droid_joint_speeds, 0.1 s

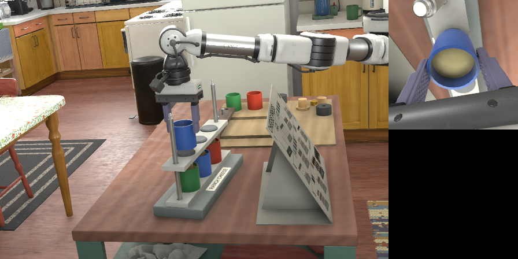R joints -60 100 84 46 87 101 113, 781 408 1068, 0 0 -100, 99 -15 0, 61. Torso joints 679. Base. Camera 447 1695 1501, 22 -92 -31, -98 -20 -10

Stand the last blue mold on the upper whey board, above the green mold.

[0.02, 0.00, 0.01, -0.03, 0.01, -0.01, 0.02, 0.48, 0.000, 0.000, 0.000, 0.00]
